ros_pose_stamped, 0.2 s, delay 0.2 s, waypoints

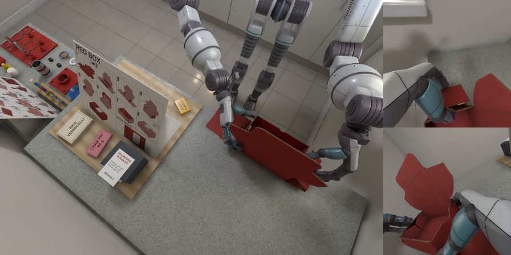R 670 62 890, 14 93 -33, 99 -13 3, 119, tips 18 -17 148, 30 143 142, 7 142 147. L 727 312 926, 41 -47 -78, -20 -88 43, 70, tips 21 -13 153, 30 -103 155, 6 -105 154. Base. Camera 1010 -28 1620, -33 -17 -93, -41 91 -2
right_pose: {position: {x: 0.6701, y: 0.0618, z: 0.8904}, orientation: {x: -0.609, y: -0.544, z: -0.442, w: 0.370}}
right_gripper: {position: 0.1190}
right_thumb: {thumb_x: 0.0184, thumb_y: -0.0167, thumb_z: 0.1478}
right_index: {index_x: 0.0304, index_y: 0.1428, index_z: 0.1424}
right_middle: {middle_x: 0.0069, middle_y: 0.1420, middle_z: 0.1470}
left_pose: {position: {x: 0.7270, y: 0.3119, z: 0.9261}, orientation: {x: 0.943, y: -0.046, z: 0.228, w: 0.240}}
left_gripper: {position: 0.0703}
left_thumb: {thumb_x: 0.0210, thumb_y: -0.0133, thumb_z: 0.1533}
left_index: {index_x: 0.0297, index_y: -0.1029, index_z: 0.1550}
left_middle: {middle_x: 0.0060, middle_y: -0.1051, middle_z: 0.1543}
base: {forward: 0.0000, left: 0.0000, turn_left: 0.000}

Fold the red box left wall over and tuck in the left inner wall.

right_pose: {position: {x: 0.6710, y: 0.0647, z: 0.8901}, orientation: {x: -0.608, y: -0.546, z: -0.441, w: 0.370}}
right_thumb: {thumb_x: 0.0175, thumb_y: 0.0025, thumb_z: 0.1517}
right_index: {index_x: 0.0297, index_y: 0.1358, index_z: 0.1454}
right_middle: {middle_x: 0.0077, middle_y: 0.1282, middle_z: 0.1498}
left_pose: {position: {x: 0.7283, y: 0.3084, z: 0.9221}, orientation: {x: 0.942, y: -0.044, z: 0.227, w: 0.244}}
left_gripper: {position: 0.0878}
left_thumb: {thumb_x: 0.0210, thumb_y: -0.0023, thumb_z: 0.1533}
left_index: {index_x: 0.0297, index_y: -0.1129, index_z: 0.1549}
left_middle: {middle_x: 0.0039, middle_y: -0.1131, middle_z: 0.1543}
base: {forward: 0.0000, left: -0.0002, turn_left: 0.000}
